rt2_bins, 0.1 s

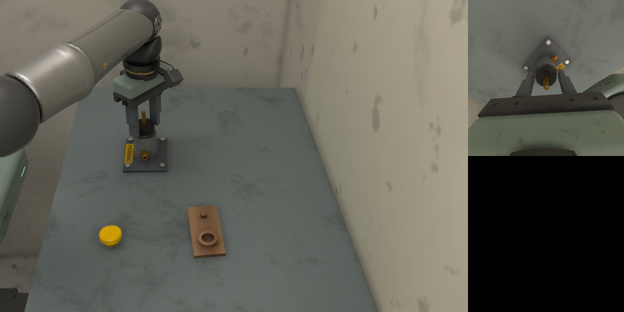R 415 81 82, 0 0 -100, -65 -76 0, 49. Base. Camera 485 -790 684, 11 78 -61, 99 -8 6

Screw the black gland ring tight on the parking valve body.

0 128 128 128 128 128 128 141 128 128 128
